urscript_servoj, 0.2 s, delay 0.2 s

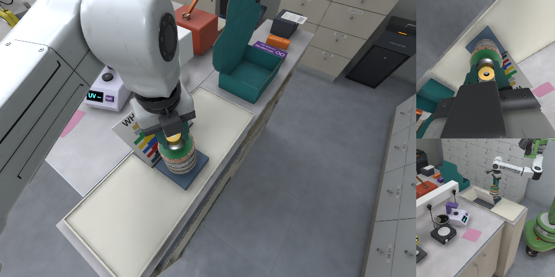R joints -90 84 84 97 -85 -97 140, 687 306 193, 0 0 -100, -56 83 0, 37. Torso joints 535. Base. Head 8 60. Camera 508 204 520, 49 7 -87, 14 -99 0
servoj([-1.5764, 1.4606, 1.4599, 1.7001, -1.4753, -1.6968, 2.4357])
rq_move(154)
set_torso([0.535])
set_base([0.000, 0.000, 0.0000])
set_head([0.1402, 1.0479])

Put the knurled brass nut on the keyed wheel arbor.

servoj([-1.5782, 1.4701, 1.4729, 1.6945, -1.4809, -1.6835, 2.8708])
rq_move(127)
